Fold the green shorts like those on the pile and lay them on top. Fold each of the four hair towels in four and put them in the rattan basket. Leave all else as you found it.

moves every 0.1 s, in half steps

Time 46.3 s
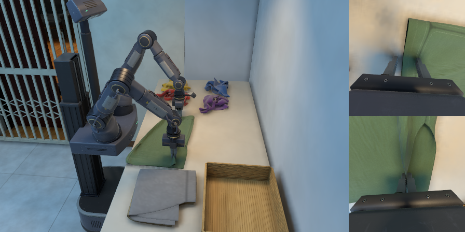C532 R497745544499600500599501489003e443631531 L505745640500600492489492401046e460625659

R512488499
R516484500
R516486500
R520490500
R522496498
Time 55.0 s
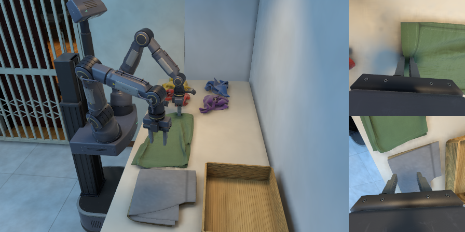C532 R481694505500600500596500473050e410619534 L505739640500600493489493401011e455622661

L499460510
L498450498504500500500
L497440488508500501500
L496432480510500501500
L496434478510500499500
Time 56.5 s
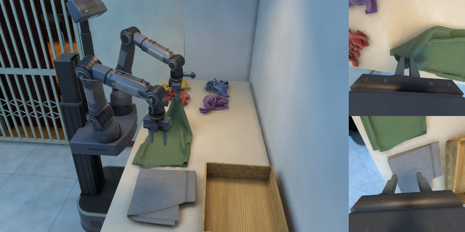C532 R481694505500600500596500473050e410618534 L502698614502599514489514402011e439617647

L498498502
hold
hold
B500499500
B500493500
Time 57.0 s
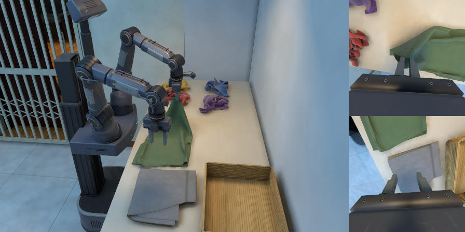C532 R481694505500600500596500473050e410618534 L502698614502599514489514402011e439617647

B500481500
B500467500
B500454500
B500445500
B500437500
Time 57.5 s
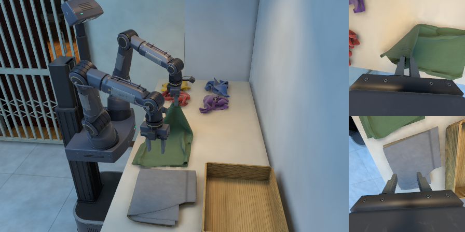C532 R479694488500600500596500473050e408618516 L500698596502599513489514401011e437617630

B500435500
B500436500
B500440500
B500445500
B500455499
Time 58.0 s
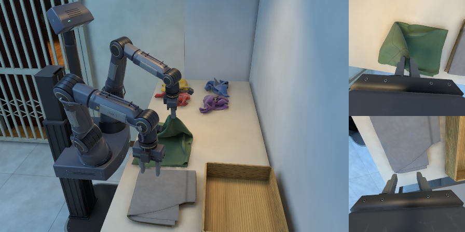C532 R476694455500600501596500473050e405618484 L497698564502599514489514402011e433617598

B500467499
B500481500
hold
hold
hold
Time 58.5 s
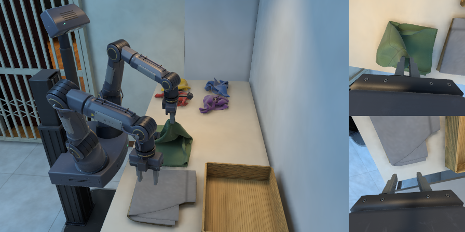C532 R475694447500600500596500473050e404618475 L496698555502599514489514402011e432617589

hold
hold
hold
hold
hold
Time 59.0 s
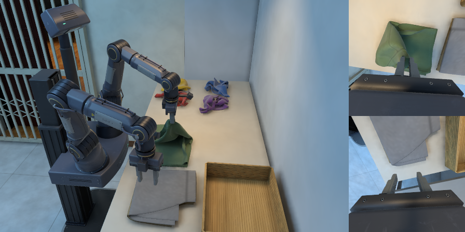C532 R475694446500600501596500473050e404618475 L496698555502599514489514402011e432617589

hold
hold
hold
hold
hold
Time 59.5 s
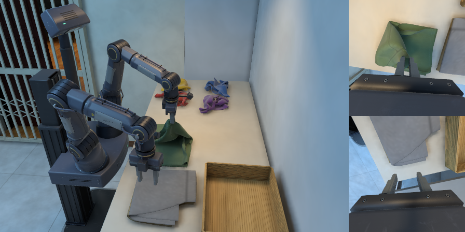C532 R475694446500600500596500473050e404618475 L496698555502599514489514402011e432617589

hold
R485504544510504497500
R473510585519506492500
R465512606523508489500
R467512606523508491500
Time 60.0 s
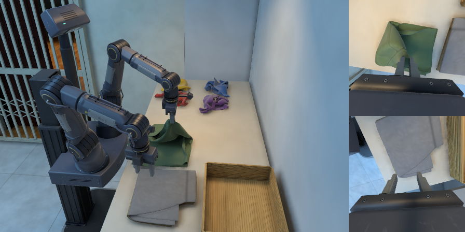C532 R470696463506599513595499468050e397616479 L496698555502599514489514402011e432617589

R468514608525508491500
R468514608525508491500
R465512606525508491500
R467510606525508491500
R467512606525508489500
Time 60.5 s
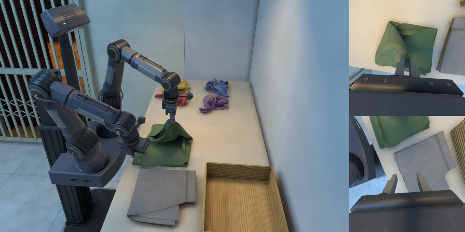C532 R462700490515593533592499461050e384615486 L496698555502599514489514402011e432617589

R467512604523508489500
R467512606525508491500
R471508598523506491500
R479506565515504494500
hold
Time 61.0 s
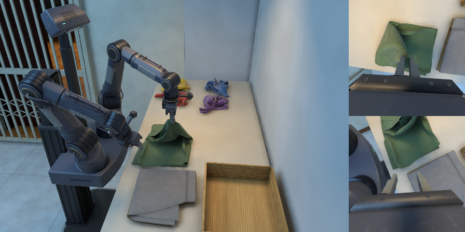C532 R456703512524585547590500456050e373616490 L496698555502599514489514402011e432617589

hold
hold
R501496524502500500500 L501496528498500500500
R503492546504500498500 L502494556496500500500
R504492558504500498500 L504492572494500501500
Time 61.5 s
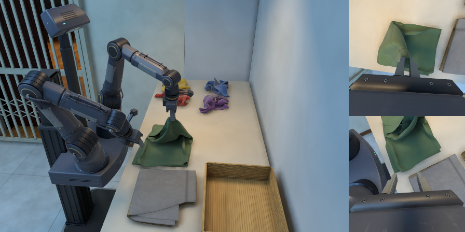C532 R456702517524584549590500456050e373616490 L497697562501599512489512401011e432616592

R504492558506500497500 L504492572494500501500
R504492556 L504492570496500500500
R504490556504500498500 L504492570496500500500
R504492556506500497500 L506492570496500500500
R504492552506500497500 L506494572496500500500
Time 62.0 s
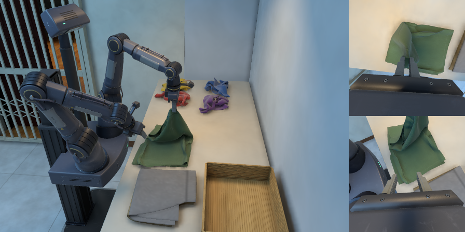C532 R458700531525581552590500456050e374617487 L498695580501600507489507401011e430614605

R502494532 L506502570496500500500
R500496514 L504510572496500500500
R498498502 L504514570496500500500
L506514574496498500500
L506512574496500500500
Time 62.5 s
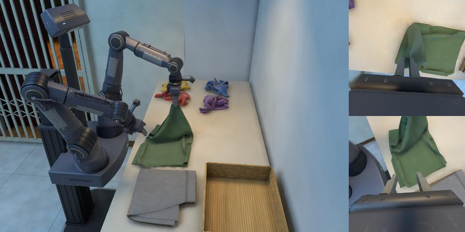C532 R458700534526581553590500456050e375617487 L500698598500600503490503401011e429614615

L506512572496500498500
L504514572496500498500
L504516570496500500500
L505524562496500500500
L506534552494500501500
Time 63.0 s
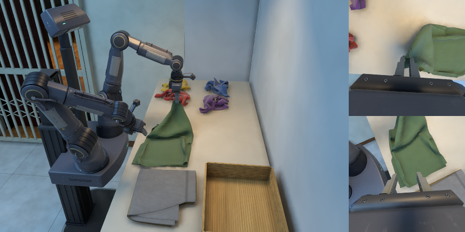C532 R458700534526581553590500456050e375617487 L502704616500600499489499401011e430615621

L503540544494500501500e520506500
L503540544494500501500
L503540544494500499500
L503540544494500499500
L503540546496500500500
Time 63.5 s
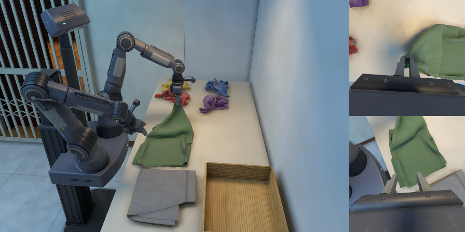C532 R458700534526581553590500456050e375617487 L503715627499600493489493401011e436617623

L503540544496500500500
L502542538494500501500
L500546536
L502546534496500498500
L501546530496500498500
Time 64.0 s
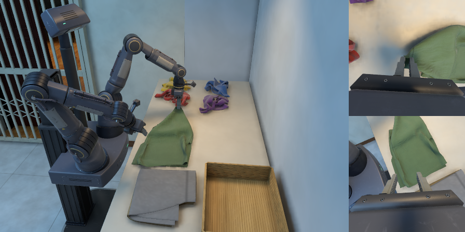C532 R458700534526581553590500456050e375617487 L504727637499599489489489401011e444621625

L502546532496500500500
L502546532496500500500
L501544528
L500540522
L500536520
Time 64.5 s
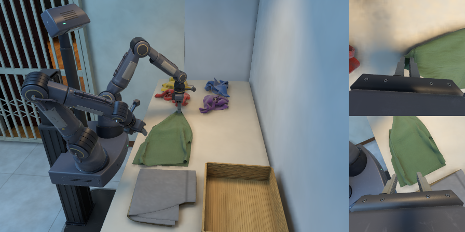C532 R458700534526581553590500456050e375617487 L505738644499599486489486402011e452626629

L500534520
L499522512
L498508504
hold
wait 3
R500500498
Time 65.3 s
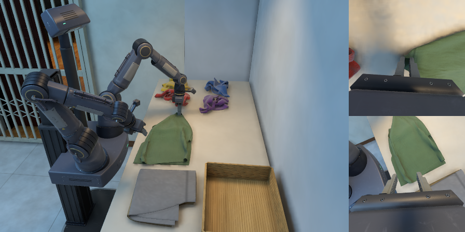C532 R458700534526581553590500456050e375617487 L505742646499599486489486401011e456629630

hold
R498500498
hold
hold
L498498500500500500524
hold
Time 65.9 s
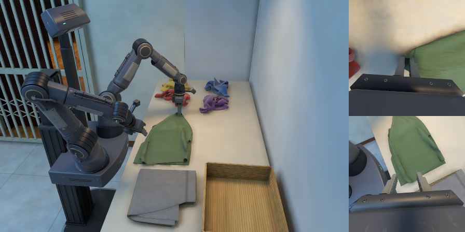C532 R458700534526581553590500456050e375617487 L505742646499599486489486402011e456629630

hold
hold
hold
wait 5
L500494500
L500468498504500500500
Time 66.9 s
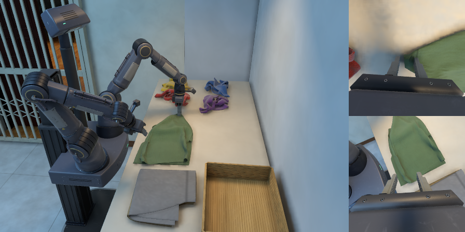C532 R458700534526581553590500456050e375617487 L505742646499599486489486401035e456629630

L498440498506500499500
L498422496510500499500e457466477
R498500498 L499424490510500499503e459470476
R499506490496504502500 L501444458e467476473
R498512482492510505503 L504466423504500500506
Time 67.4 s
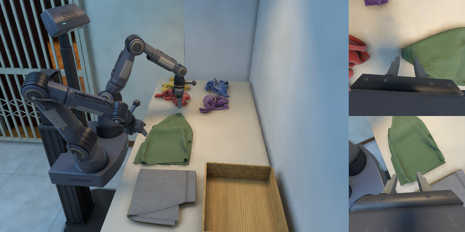C532 R458700534526582552589500455050e376617487 L506726643500600493489493401038e446622625

R498516478490514505500 L503476399
R496516478491514507504 L505478399502500500500
R496516478491514507500 L505478401
R496516478491512507503 L505478401502500500505
R496516478493512507500e501496512 L505478399
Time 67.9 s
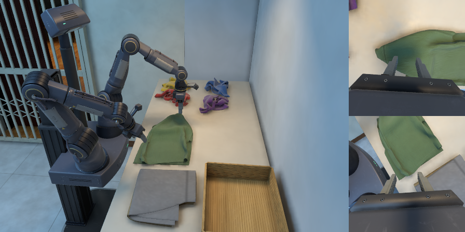C532 R458705528526587542583502445055e376616488 L507720617500600495490495401046e442618616

R496518478493514507500e503496512 L505476397502500500503
R496518478491514507500e505496508 L505478401
R494516481491512507500e506496501 L505478401502500500503
R496516478491512507503 L505478401
R496516478491514507500 L505476399502500500500
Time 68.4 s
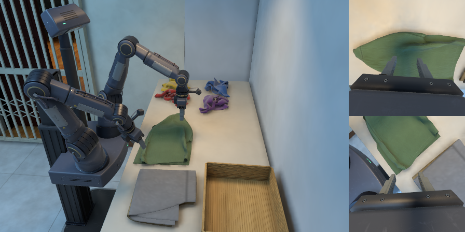C532 R457710522525591532576502435058e377615490 L509715591500600497490497401052e441618605

R496516478491514507500 L505476399
R496514480490514505500 L505478399502500500505
R496516480490514505500 L505478401e504512441
R496516478491514507500 L505478401502500500503
R494516479491512507503 L505476399
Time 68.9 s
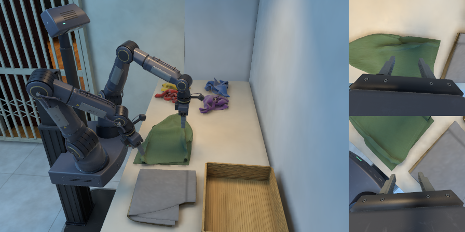C532 R457714517523595522567501426058e380615489 L510709565500600499490499401060e443621591

R496514480491512507500 L504478407
R495508489 L502486443
R498502496
hold
hold
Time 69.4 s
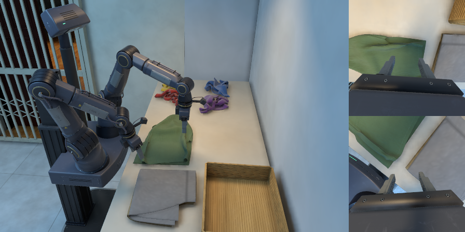C532 R456716514520596517563500422061e382615489 L511706552500600500490500401060e444624584

hold
hold
hold
L498498500
R496500502
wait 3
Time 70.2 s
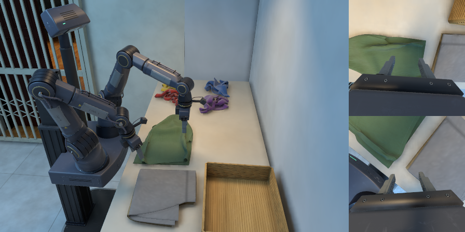C532 R456716514520596517563500422061e382615489 L511706552500600500490500401060e444624584

R502510514501512506500 L497516492502500500500
R503520524501526510500 L496530484504500500500
R505524528501530512500 L496540478506502499500
R503524530501530510503 L493538477
R503524530501530510500 L493538477504500498500
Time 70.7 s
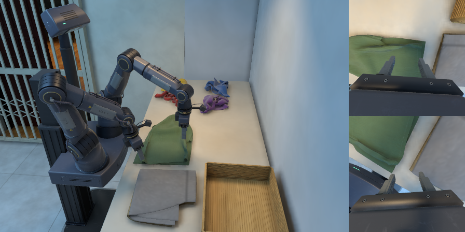C532 R457721519516598514547505412061e393616481 L510714547500600503489503401060e445626579

R503524530501532512504 L494536479504500498500
R505524530501532512500 L494536479504500500500
R505524530501532512505 L496536478504500500500
R503524530501532510500 L496538478504500500500
R501524528501530510506 L494538479504500500503
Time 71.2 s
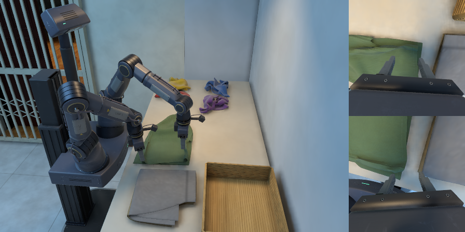C532 R459728526509599511520509402063e413620474 L510724541501600507489507401060e447631572

R503522530501530512500 L494536479504500500500
R504524532501532512500 L496538478504500498500
R503524530501532512500e561520507 L496538480504500498500
R503524528501528510500 L494538481504500500500
R502528518501518506500 L496536486
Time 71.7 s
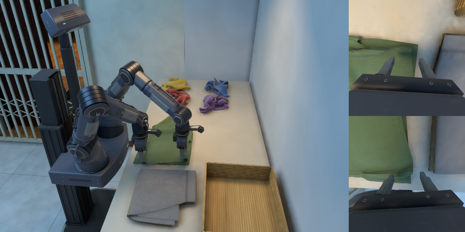C532 R460734534501599511492511401067e429625476 L508734536501599511489511401063e449637565

R499534508 L498536496
R498538502 L498538502
R498536502 L498536502
R498528502 L498528502
R498518502 L498518502
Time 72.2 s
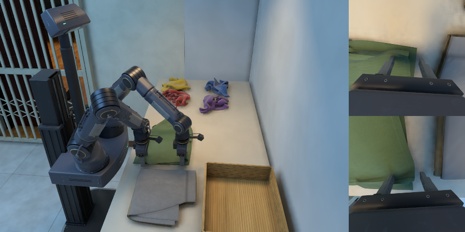C532 R460743535501599511489511401067e438629478 L508744535501599511489511401063e451642562

R498514500 L498512502e499508490
R498512500 L498512502
hold
R498504502
hold
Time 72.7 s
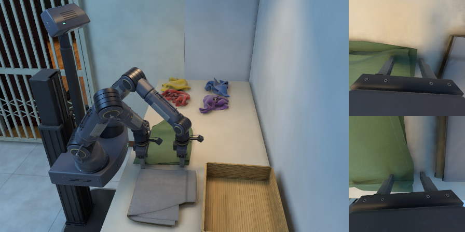C532 R460745534501599510489510401067e440629479 L508745535501599510489510401063e451643561

hold
R498504502500500500495 L498506500500500500493
R498504502500500500488 L498506502498500500487
R499504506 L498506504
R499504508504500500481 L499504506502500500481
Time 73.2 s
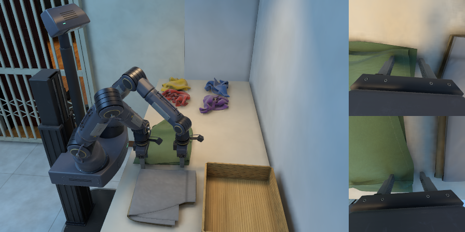C532 R460746534501600509489509401058e440629480 L508746535501600509489509401063e452642562

R500502514506500499500 L499504510504500500500
R500502514506500499493 L500504514506500499490
R500502516506500499500 L500502516506500499492
R500502514506500499492 L500502516506500499490
R500502516508500499500 L500502514506500499500
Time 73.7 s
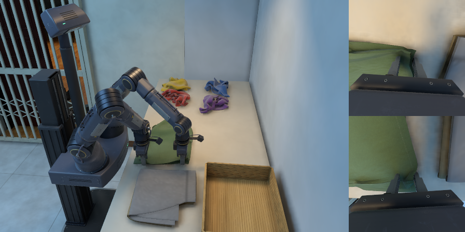C532 R460746536501599512489512401034e441630480 L509746537501599511489512401032e451642561

R501502512508500499493 L499502512508500499491
R499502512510500499500 L499504512508500499500
R499502510508500499500 L499502510506500499500
R499502512506500499500 L501504510504500500500
L501504508
